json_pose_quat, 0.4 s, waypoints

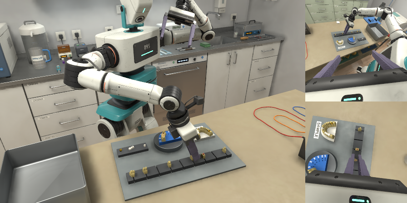R 566 -316 45, 22 27 -94, 78 -62 0, 14. L 280 57 347, 20 -71 -68, -79 -53 31, 128. Camera 812 -907 594, -51 72 -46, 83 56 -4
{"right": {"position": [0.566, -0.316, 0.045], "rotation": [0.076, -0.886, -0.429, -0.160], "gripper": 0.014}, "left": {"position": [0.280, 0.057, 0.347], "rotation": [0.305, 0.834, -0.379, 0.260], "gripper": 0.128}}

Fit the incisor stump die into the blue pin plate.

{"right": {"position": [0.558, -0.312, 0.085], "rotation": [0.077, -0.882, -0.437, -0.160], "gripper": 0.009}}
